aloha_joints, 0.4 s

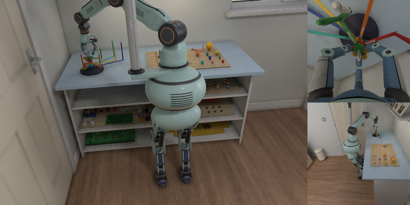R joints -50 55 60 -6 60 -57, 409 510 907, 2 1 -100, -35 94 0, 39, tips 0 -28 147, 24 14 147, -24 14 147. Torso joints 291. Base. Camera -1275 254 1536, 84 -9 -54, -14 -99 -5
[-0.880, 0.962, 1.045, -0.113, 1.042, -0.995, 0.28, 0.000, -0.028, 0.147, 0.024, 0.014, 0.147, -0.024, 0.014, 0.147, 0.291, 0.000, 0.000, 0.000]

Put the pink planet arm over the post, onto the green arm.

[-0.865, 0.834, 1.100, -0.116, 1.115, -1.007, 0.29, 0.000, -0.028, 0.146, 0.025, 0.014, 0.147, -0.025, 0.014, 0.147, 0.291, 0.000, 0.000, 0.000]
